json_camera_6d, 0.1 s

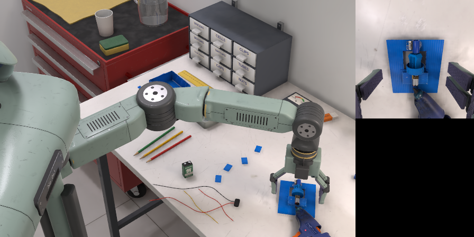R 313 196 1384, 4 77 63, 98 11 -19, 108. Camera 1061, -4 -78 -63
{"arm": {"position": [0.313, 0.196, 1.384], "rotation": [0.216, -0.627, 0.749, 0.975, 0.107, -0.192], "gripper": 0.108}}

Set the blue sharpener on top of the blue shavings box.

{"arm": {"position": [0.314, 0.207, 1.393], "rotation": [0.216, -0.626, 0.749, 0.975, 0.106, -0.193], "gripper": 0.108}}
